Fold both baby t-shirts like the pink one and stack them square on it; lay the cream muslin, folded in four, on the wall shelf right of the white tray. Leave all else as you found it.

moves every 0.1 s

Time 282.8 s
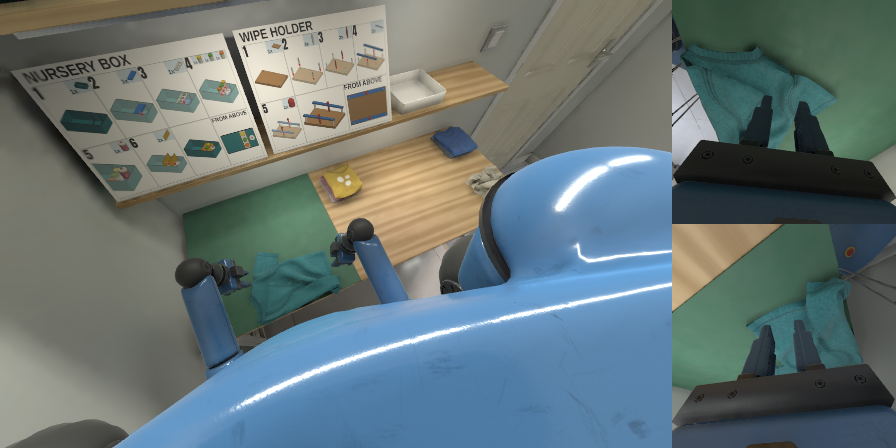C560 R497696324467594496509499400029e549651254 L422691307518596519460490591030e444652225

R490502517500483505500 L497503541498500499500
R490503516499483505500 L498504541498500499503
R492503513499487504500 L498503534
R495502509500491502500 L498502523
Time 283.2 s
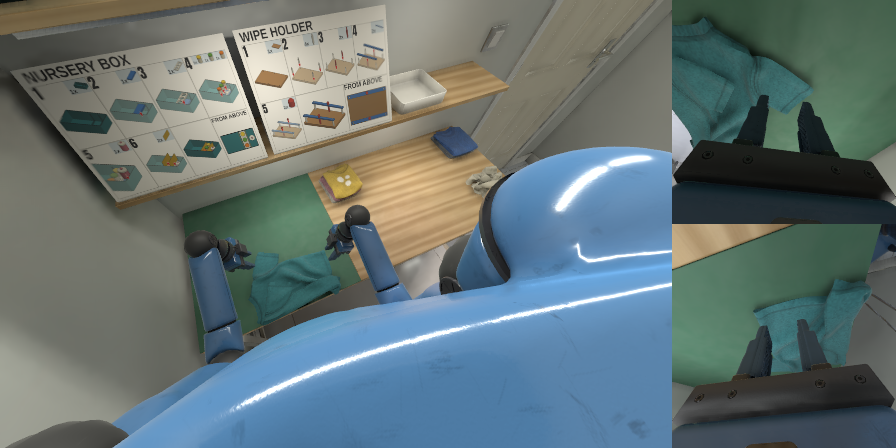C560 R493697331463592486533500406033e544652264 L421693323520597516460493591038e438650241

R497501504 L499501511500500500500
R499500500500499501503
R500499499
R501499500
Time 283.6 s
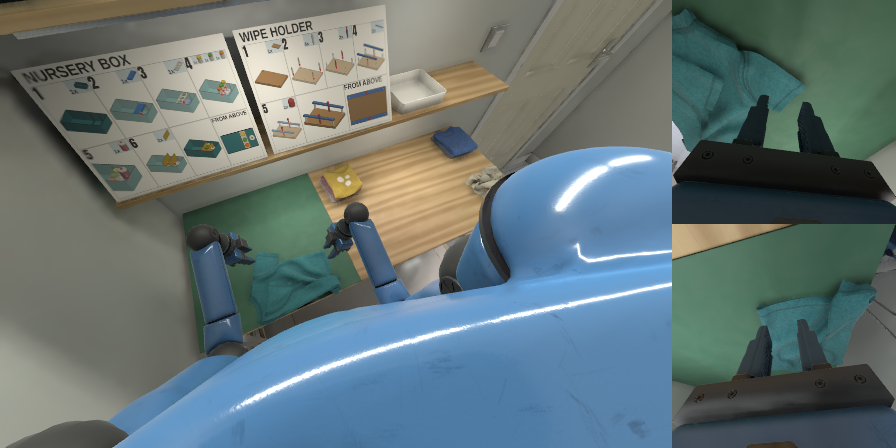C560 R492697332462591485537500407033e543652267 L421693327520597516460493591038e437650244

hold
hold
hold
hold
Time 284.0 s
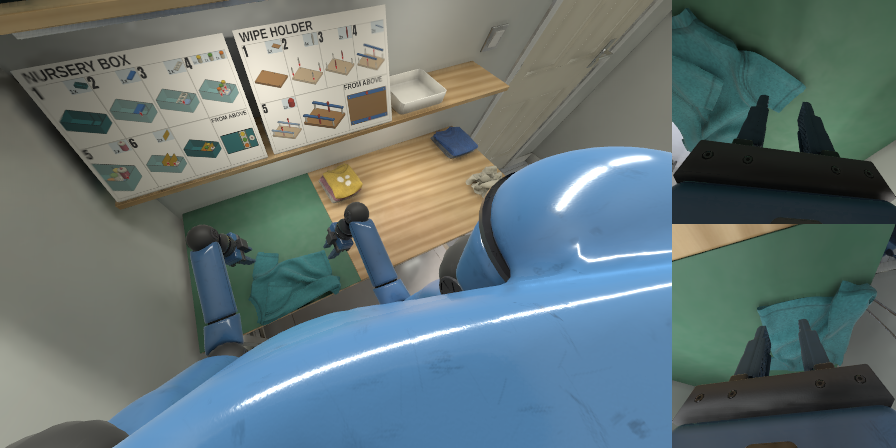C560 R492697332462591485537500407036e543652267 L421693326520597516460493591038e437650243

hold
R496501501501500498500 L503502503499502500500
R492502502501501496503 L506506507498504500503
R489504504500501495500 L507510511496506500500
